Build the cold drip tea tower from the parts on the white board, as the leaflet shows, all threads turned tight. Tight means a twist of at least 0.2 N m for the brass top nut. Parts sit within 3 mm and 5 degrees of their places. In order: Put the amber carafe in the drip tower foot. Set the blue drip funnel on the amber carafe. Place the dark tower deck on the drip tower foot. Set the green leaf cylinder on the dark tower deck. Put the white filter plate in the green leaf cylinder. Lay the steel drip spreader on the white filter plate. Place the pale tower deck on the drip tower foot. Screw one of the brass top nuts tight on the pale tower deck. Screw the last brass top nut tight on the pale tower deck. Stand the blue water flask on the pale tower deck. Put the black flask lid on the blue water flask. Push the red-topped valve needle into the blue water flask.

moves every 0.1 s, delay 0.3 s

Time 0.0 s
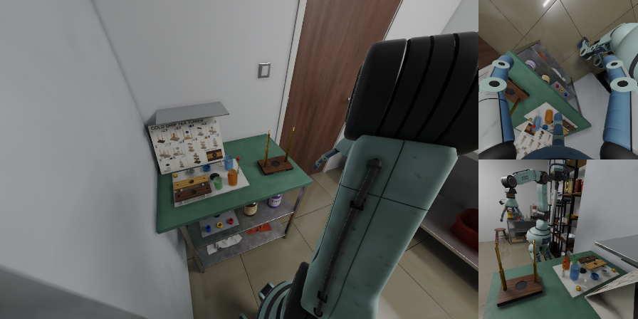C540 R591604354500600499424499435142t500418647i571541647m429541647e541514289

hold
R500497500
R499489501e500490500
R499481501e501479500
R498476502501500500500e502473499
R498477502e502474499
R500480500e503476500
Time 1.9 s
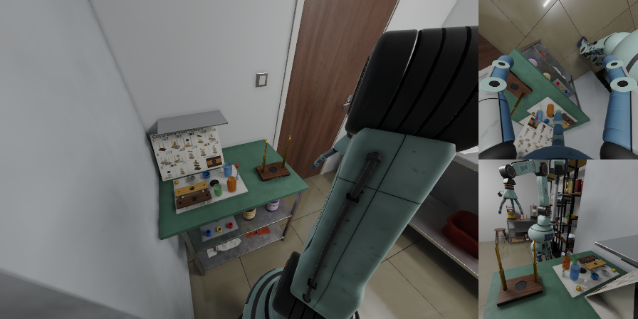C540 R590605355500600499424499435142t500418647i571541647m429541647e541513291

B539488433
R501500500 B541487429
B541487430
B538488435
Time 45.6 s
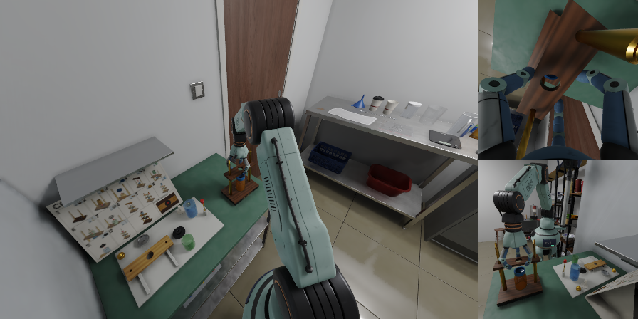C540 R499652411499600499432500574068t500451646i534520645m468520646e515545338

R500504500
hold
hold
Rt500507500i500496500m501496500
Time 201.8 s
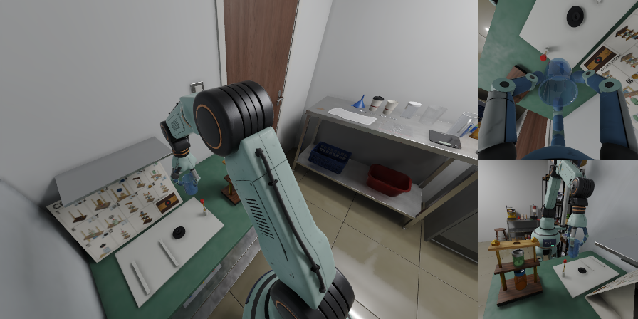C540 R448627372499600500414499552052t500466646i530517646m471517646e498527310

R531469521501482500500
R530470521501482499500
R530470521500482499500
R530470521500482500500
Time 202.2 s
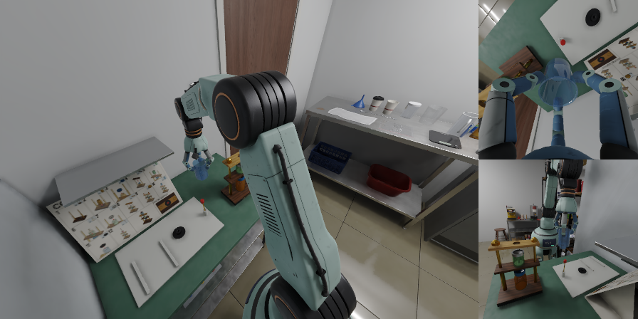C540 R461612381499600500404499528052t500466646i530517646m471517646e506525310

R531470521500483500500
R532470522501483499500
R534474524501485499500
R537480526500488500500
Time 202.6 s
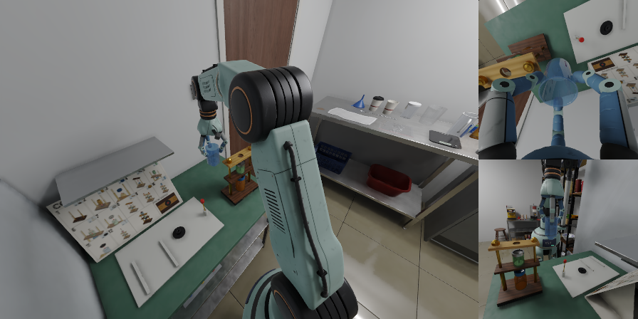C540 R474599389499600500400499501052t500466646i530517646m471517646e511524312

R538491527500492500500
R537506526
R530519521
R520529514
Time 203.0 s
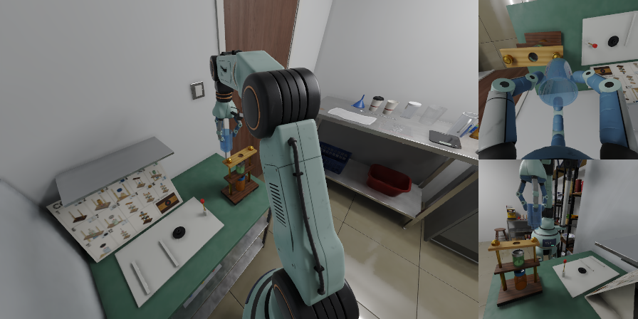C540 R490589400499600499402499480052t500466646i530517646m471517646e516527318

R510529507
R504521502
R501512500
R500505500
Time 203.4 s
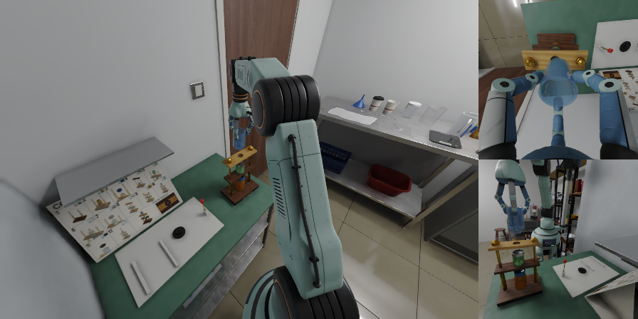C540 R501598408499600499402499479052t500466646i530517646m471517646e519530323

R500502500
hold
Ri486490495
hold
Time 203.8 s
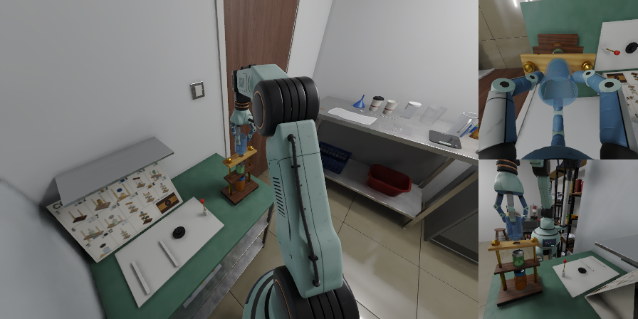C540 R502603408499600500402499479052t500466646i530517646m471517646e519530324

R500500500
hold
hold
hold
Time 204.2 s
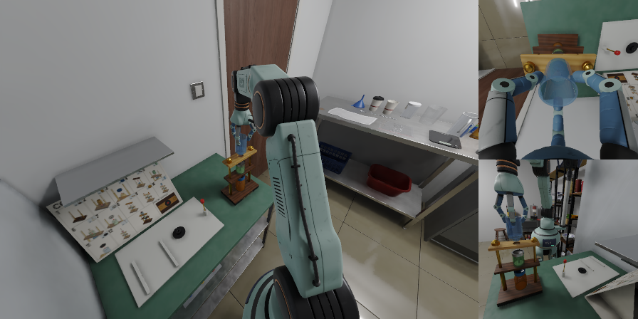C540 R502603408499600500402499479052t500466646i530517646m471517646e519530324

R499501500
R498503500i486491495m512492496
R499504500
R500505500
R500506500
R500506500
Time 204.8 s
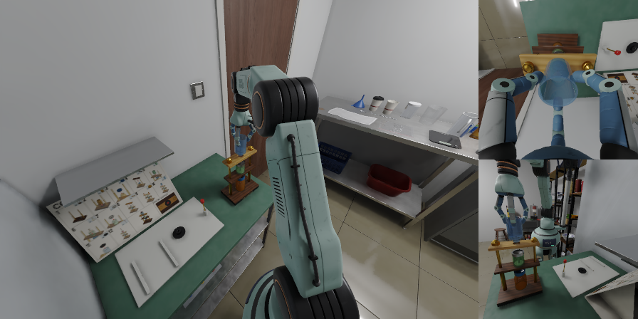C540 R502604408499600500402499479052t500466646i530517646m471516646e519531324

R500507500
R500507500
R500506500
R500506500
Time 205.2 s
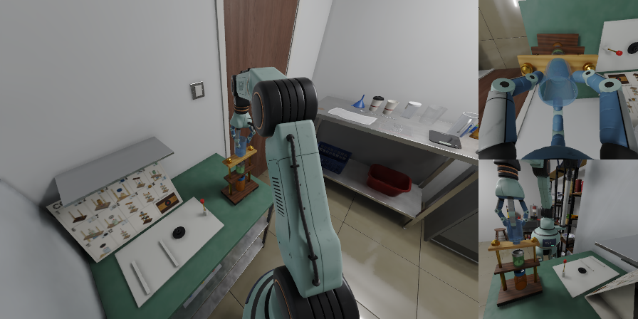C540 R502607408499600500402499479052t500466646i530517646m471516646e518531324

R500505500
R500504500
hold
hold
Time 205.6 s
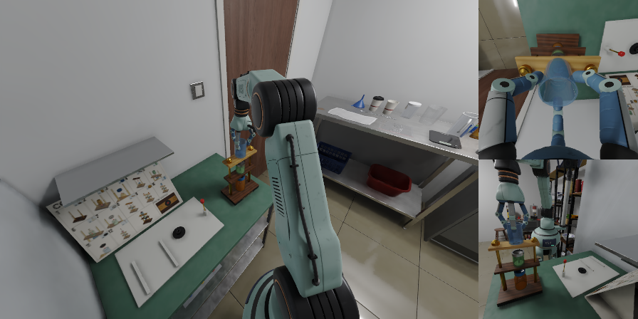C540 R502610408499600500402499479052t500466646i530517646m471516646e518531325

Rt500509497i490493496m510494497
Rt500503499i496498499m503498499
R500499500t500499500i501500500m499500500
Rt500497500i503501500m497501500
Rt500495500i504502500m496502500
Rt500494500i505503500m494504500
Rt500496500m496503500
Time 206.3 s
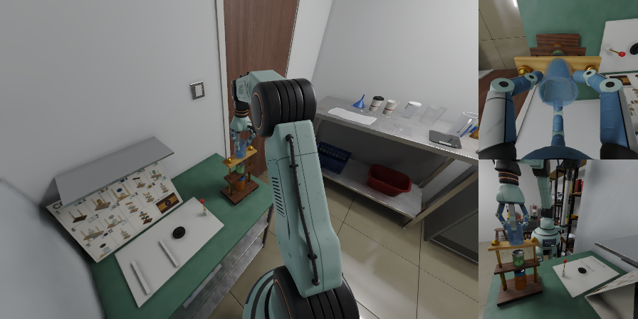C540 R502610408500600500402499479056t500464646i532518647m469517646e518531325

R500491499
R500480499i500501500
R497468496
R492460493
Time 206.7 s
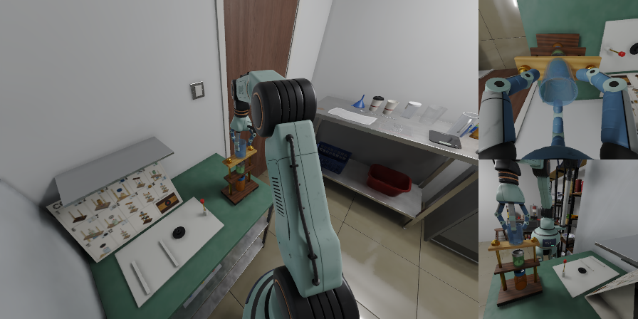C540 R502609408499600500402499479067t500458646i536520647m464520646e518531324

R484462485
R476472478
R470490472
R466506469
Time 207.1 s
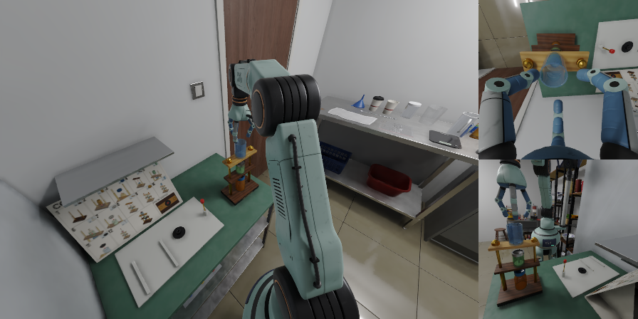C540 R498593405499600500402499479067t500458646i536521647m464521646e518528320

R467521470
R470531473
R473536476
R474538476
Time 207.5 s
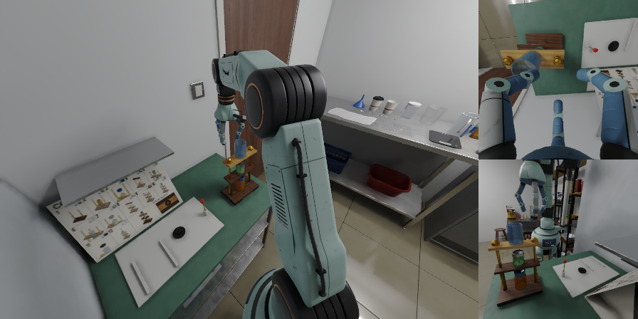C540 R484595392500600500402500479067t500458646i536521647m464521646e514523311

R474539476
R474539477
R474538477
R474539476
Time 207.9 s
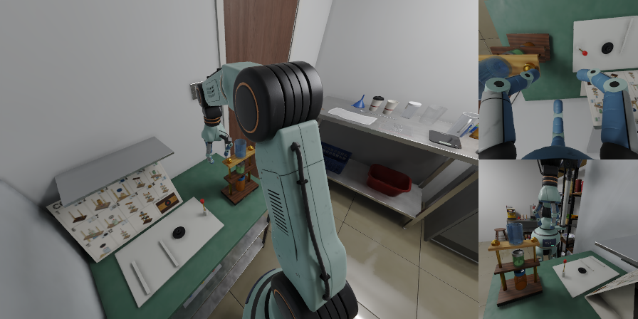C540 R472611382500600500402500479067t500458646i536521647m464521646e510522308

R475538477
R475539477
R474539476
R474539476
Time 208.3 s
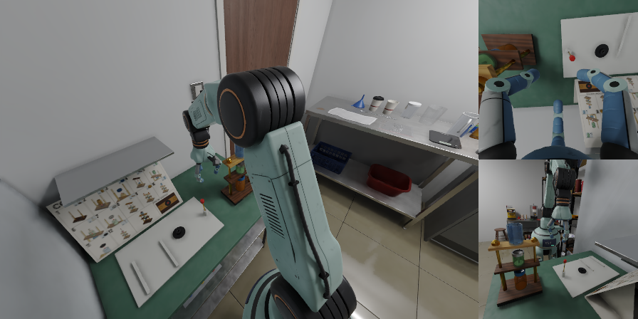C540 R461628372500600500402500479067t500458646i536521647m464521646e503525308

R475538477
R475538477
R475539476
R474539476
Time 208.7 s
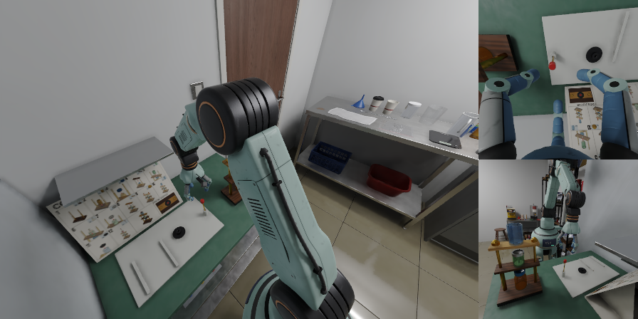C540 R449645361500600500402500479067t500458646i536521647m464521646e495529310

R474538477
R474538477500500500500
R476536478
R478532480
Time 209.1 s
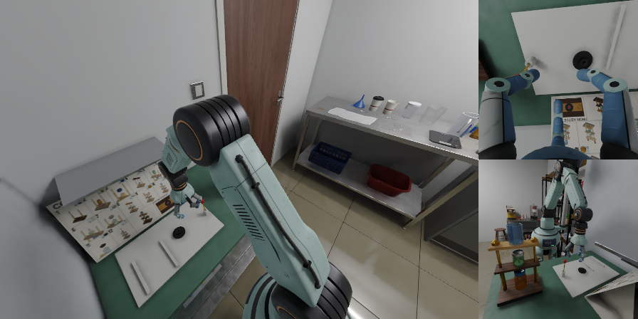C540 R438662351500600500402500479067t500458646i536521647m464521646e483537311

R485524485
R491515491
R495507496
R498503498
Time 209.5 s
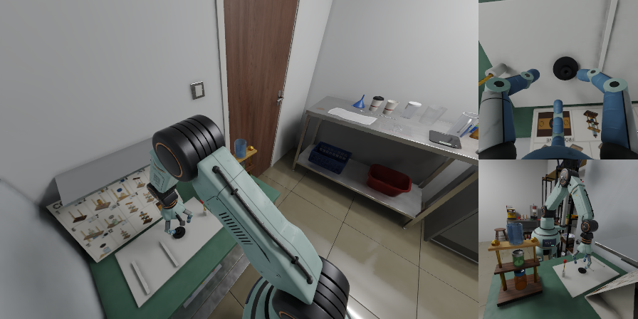C540 R429676343501600500402501479067t500458646i536521647m464521646e473546311

R499501499
hold
R500500499
hold
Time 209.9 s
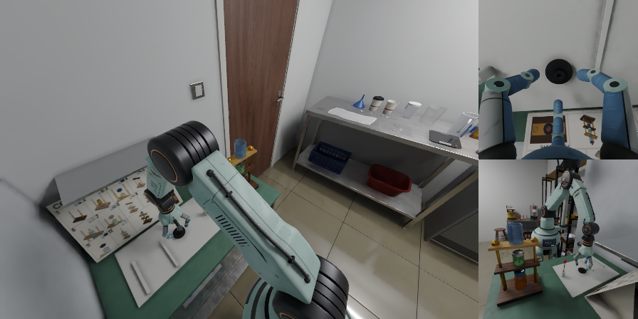C540 R427678342500600500402500479067t500458646i536521647m464521646e472548311

R500500500
hold
R500501500t500503500i497498500m503499500
R501508499t500512500i490494500m510494500
R501517499i490494500m510494500
R501519499500501500500t500512500i490494500m510494500
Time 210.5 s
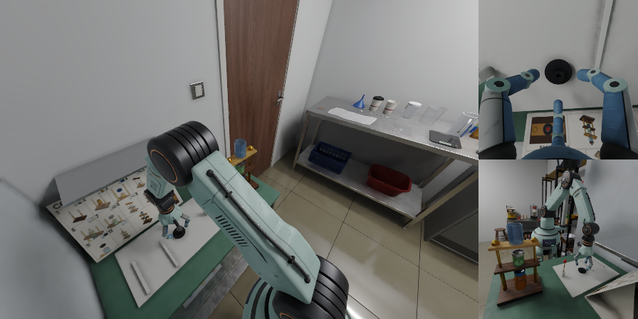C540 R427678342500600500402500479066t500459646i535521647m465520646e472548311

R500515500t500503499i496498499m503498499
R500509500t500502500i498499500m501499500
R500504500t500502499i497498499m503499499
R500502500t500507499i492495498m508496498
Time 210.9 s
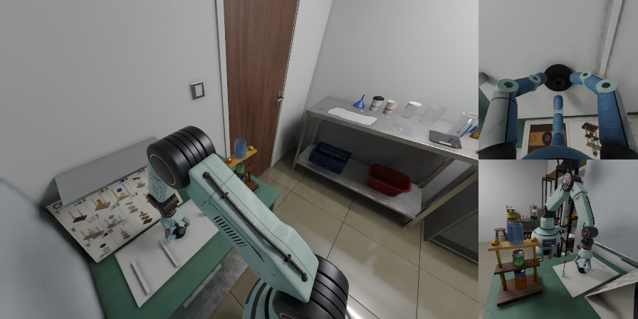C540 R428685341500600500402500479040t500472646i524514646m475514646e469552313

Rt500499500i500499500m500500501
Rt500503500i496497499m504498499
Rt500499501i501500501m499500501
Rm500500501
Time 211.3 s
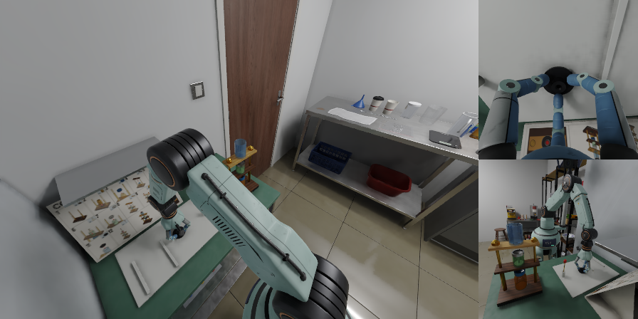C540 R427687341500600500402500479033t500475646i520512645m479512646e469553313

Rt500503501i498499501m502499501
hold
Rt500505500i496498500m504498500
Rt500505500i496498500m504498500
Rt500505500i496498500m504497500
Rt500505500i496498500m504497500
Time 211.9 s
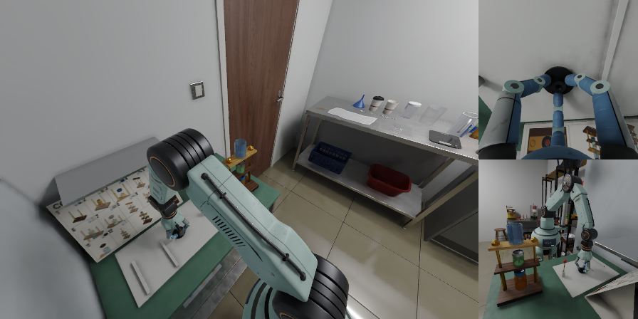C540 R427687341500600500402500479026t500479647i518510646m481511646e469553313

Rt500502499i498499499m502499499
Rt500505498i494497497m506497497
Rt500508496i490494495m510494495
R500499500t500509496i489493494m511493494
R501491500i489494494
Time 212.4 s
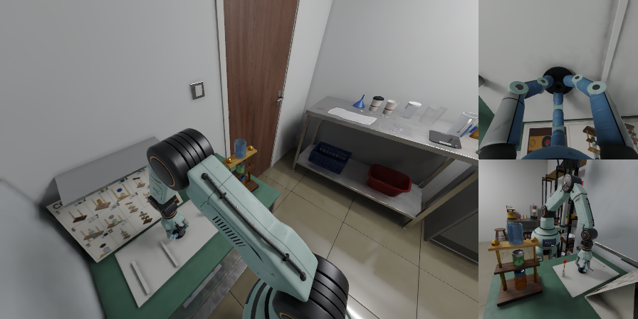C540 R427686341500600500402500479020t500482647i516509647m484510647e469553313

R502480502t500508496
R508469508m510494495
R515462514i490494495
R521459520
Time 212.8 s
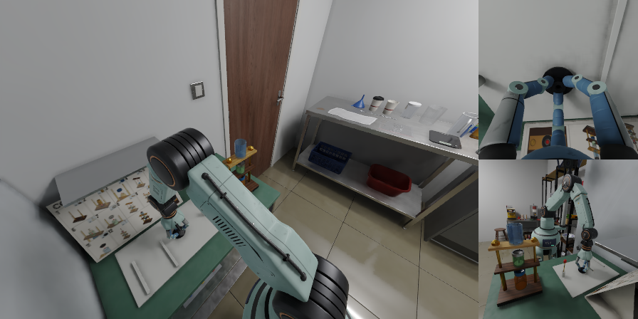C540 R428684341500600500402500479018t500483647i515508646m485509646e471550312

R525461523
R526462525
R526462525
R527463525
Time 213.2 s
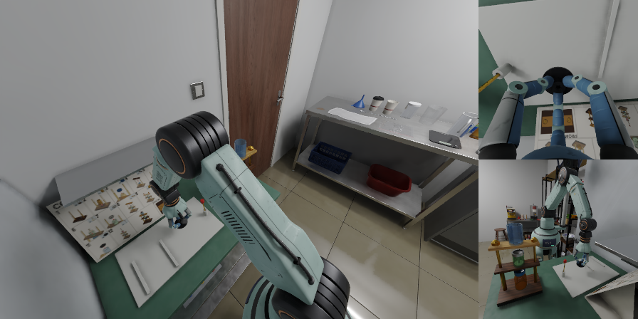C540 R435668348500600500402500480018t500483646i515508646m485509646e481539312

R527462525
R526462525
R526462525
R526463525
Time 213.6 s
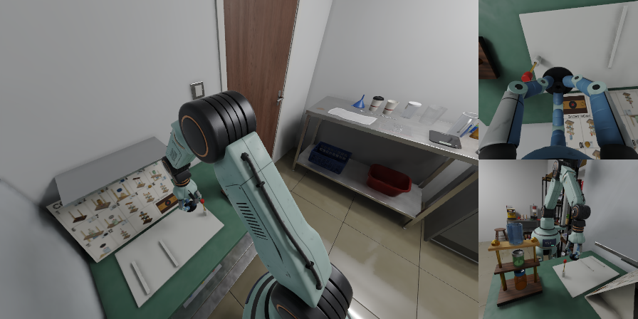C540 R447651359500600500402500480018t500483646i515508646m485509646e493531311

R526463525
R526463524
R527462525500499500500
R527462525
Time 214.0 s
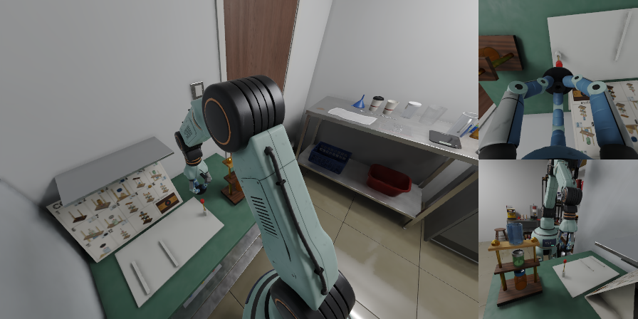C540 R458634369500600500402500480018t500483646i515508646m485509646e502526309

R526463525
R526462525
R526463524
R527464525
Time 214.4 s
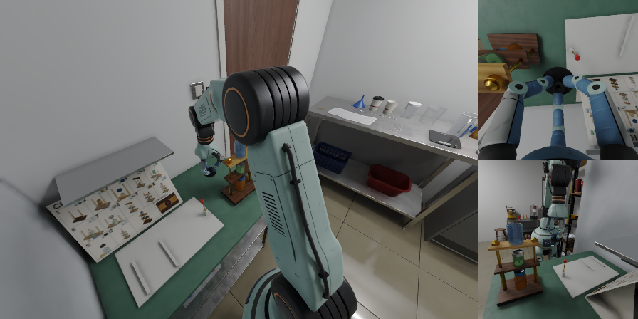C540 R470618380499600500402499479018t500483646i515508646m485509646e509523309

R528467526
R531473529
R534481532
R535491533
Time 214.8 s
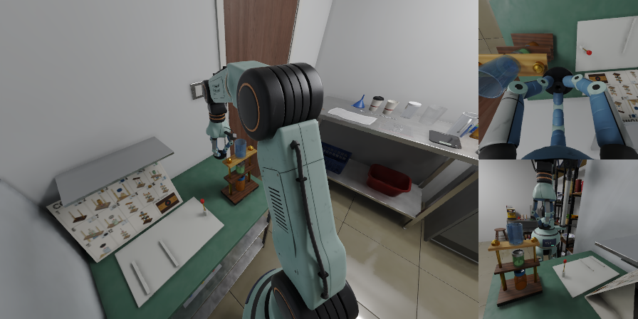C540 R482602391499600500402499479018t500483646i515508646m485509646e514524312

R531501529
R521507520
R511509510501500499500
R504506504
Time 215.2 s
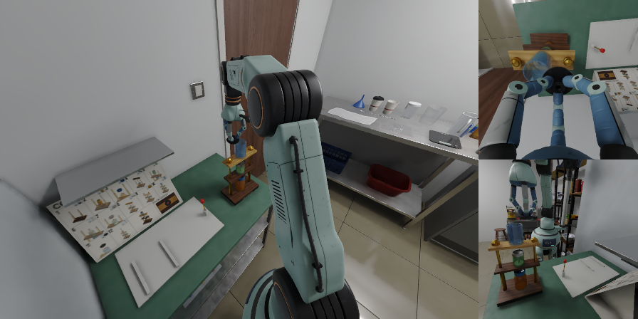C540 R497595404499600499402499479018t500483646i515508646m485509646e518529321

R501504501
hold
hold
R500500500
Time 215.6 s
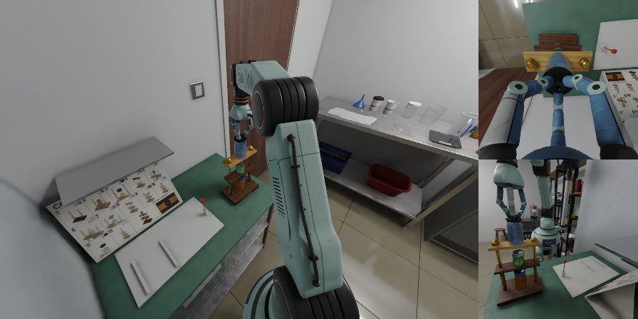C540 R502598408500600500402500479018t500483646i515508646m485509646e519530324

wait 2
R500501500
R501503499
R501505499
R500506500
R499506500
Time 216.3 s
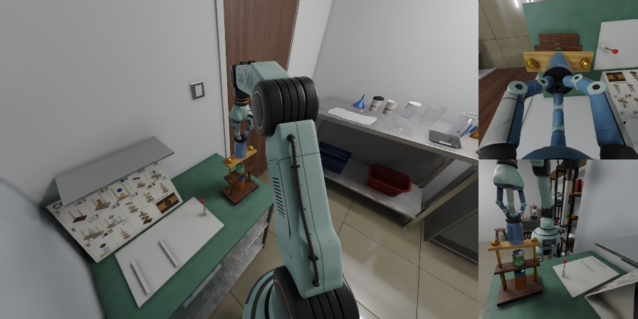C540 R502599408500600500402500479018t500483646i515508646m485509646e519530324

R500506500
R500505500
R500504500
hold
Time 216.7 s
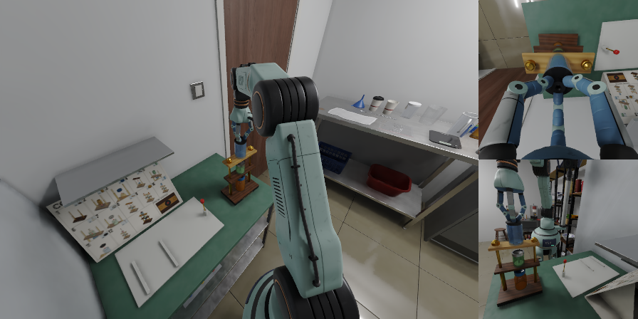C540 R502601408500600500402500479018t500483646i515508646m485509646e519530324

hold
Rt500506497i492496496m508496496
R500500500t500502499i497499499m503499499
Rt500499500i501501500m499500500
Rt500497500i503501500m497501500
Rt500495500i504502500m496502500
Rt500494500i505503500m495503500
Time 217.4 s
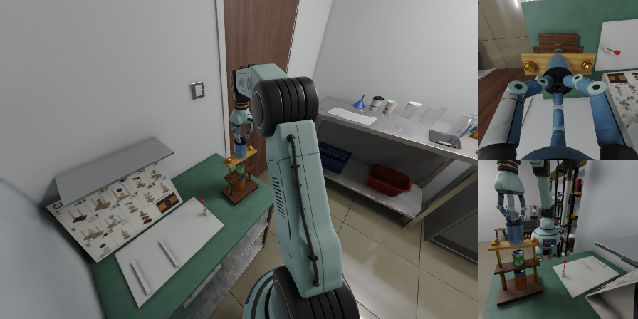C540 R502602408500600500402500479020t500482646i516509646m484510647e518530324

R500499500m497502500
R499490499t500498500
R496479496
R488474488
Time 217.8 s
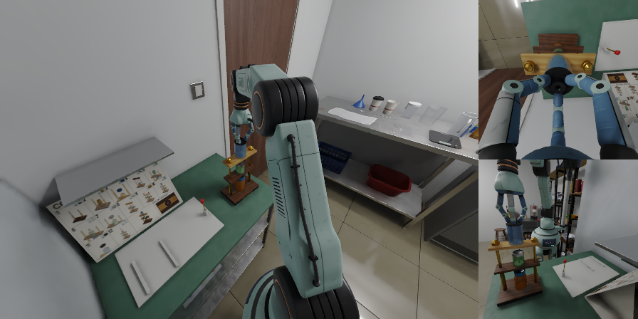C540 R502602408500600500402500479032t500476647i520511646m479512646e518530324

R478477479
R469491471
R465506468
R467522469
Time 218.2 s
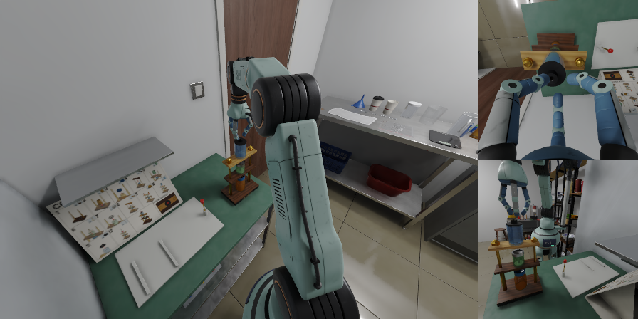C540 R496593403500600500402500479033t500476647i521512646m479512646e517527319

R471534473500500501500
R475541477501500501500
R477544479
R477544479
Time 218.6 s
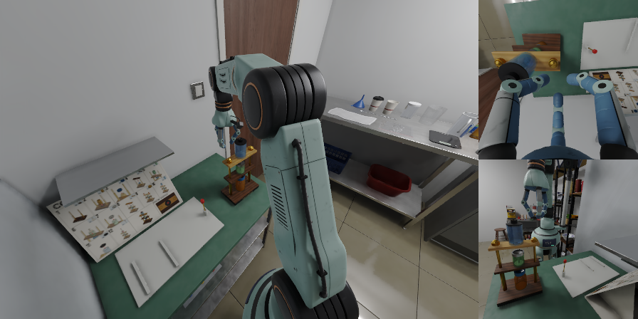C540 R482601390500600501402500479033t500476646i521512646m479512646e513523311

R477544479501500501500
R477544479
R478545478
R478544479501500500500
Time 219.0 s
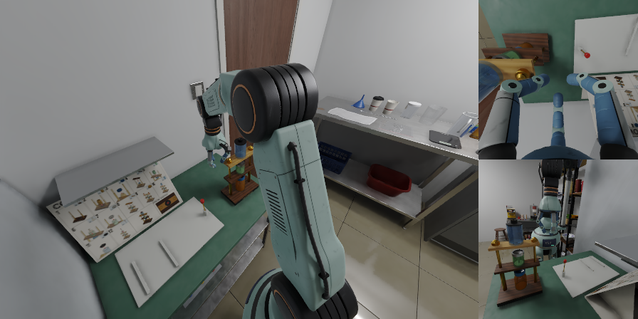C540 R472620381500600502402500479033t500476646i521512646m479512646e509523309

R478543480
R479541480501500501500
R481538482501500501500
R486527487
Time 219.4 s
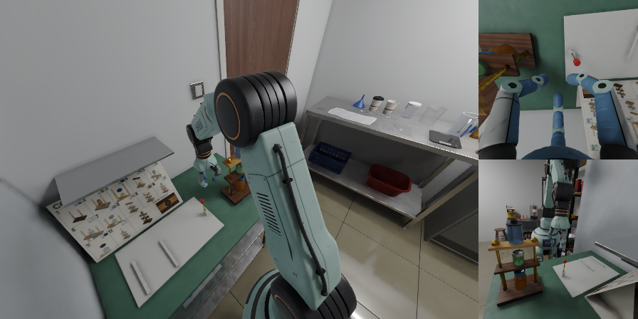C540 R462640372500600503402501479033t500476646i521512646m479512646e501527311

R492516492
R496508496
R498504498
R499502499
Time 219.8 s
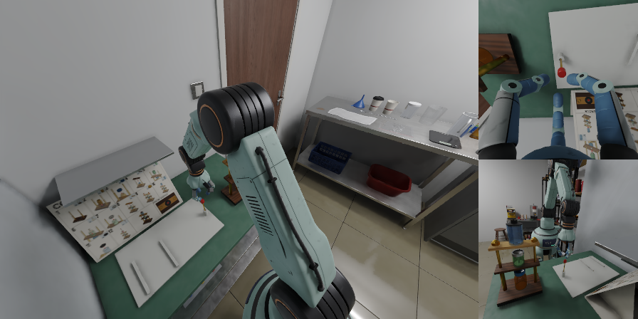C540 R456652366499600505402500479033t500476646i521512646m479512646e496531313

hold
hold
hold
R500511500501500500500
R500521501
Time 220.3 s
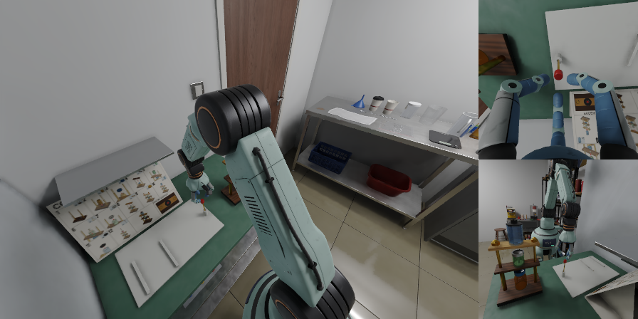C540 R455653366499600504402500479033t500476646i521512646m479512646e495531313

R499521501
R500515500
R500509500
R500505500
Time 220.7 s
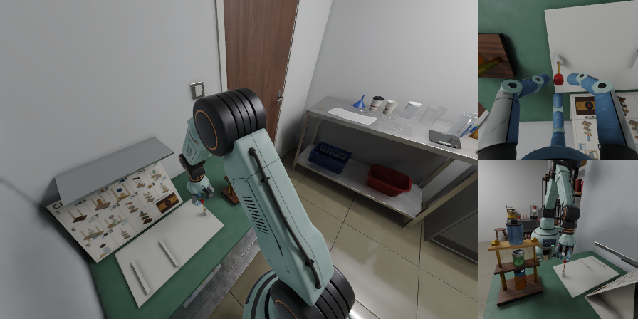C540 R455660366499600505402500479033t500476646i521512646m479512646e493534316

hold
hold
hold
Rt500505500i496498500m504498500
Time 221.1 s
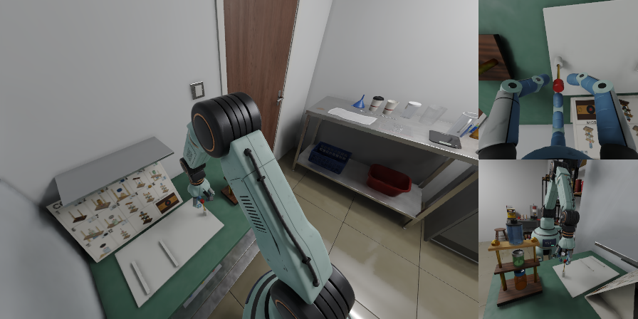C540 R455663366499600505402500479033t500476646i521512646m479512646e492536317

hold
Rt500505500i496498500m504498500
Rt500505500i496498500m504497500
Rt500505500i496498500m504497500
Rt500505500i496498500m504497500
Rt500505500i496498500m504498500
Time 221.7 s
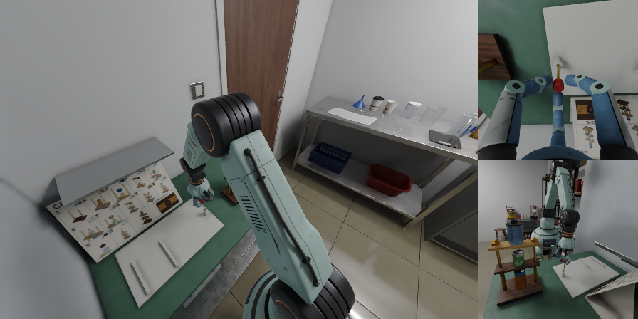C540 R455662366499600505402500479023t500481647i517510646m483510647e492536317

Rt500501500i500499500m502499500
Rt500505497i493496496m507496496
Rt500511494i486491491m514492491
Rt500515492i481489488m519489488
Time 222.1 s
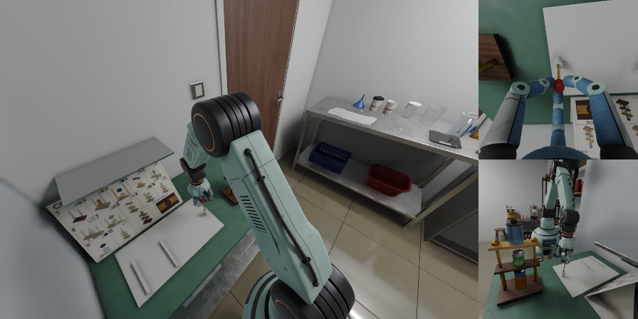C540 R455662366499600505402500479015t500486647i514509647m486508647e492536317

Rm518490489
R500494500m517490489
R500483500
R500473500
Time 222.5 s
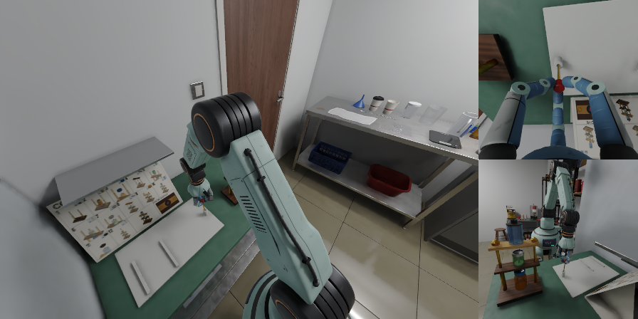C540 R455663366499600505402500479012t500487646i513508646m488507646e492536317

R501467500
R504463504
R510461510
R515459516
